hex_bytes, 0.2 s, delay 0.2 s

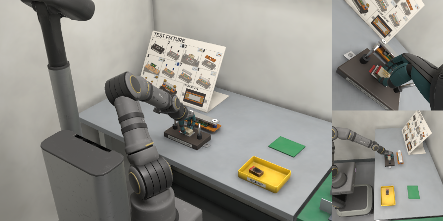R 39 909 1406, 3 100 8, 65 -8 75, 21, tips 14 22 104, 21 55 106, 5 56 105. Base. Camera 952, -3 50 86, 100 5 0

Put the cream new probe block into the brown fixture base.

800800800800800800B6E7FD7AB80D7FE84280080A834800800800800
